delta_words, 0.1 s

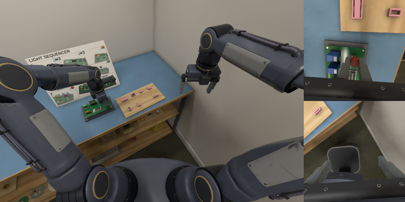R 188 400 357, 0 100 0, 100 0 1, 110. L -277 593 431, 0 100 0, 49 0 -87, 18. Camera 651, 0 80 60, 100 0 0

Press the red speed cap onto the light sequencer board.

R right 0 L down 2 away 1 close 17
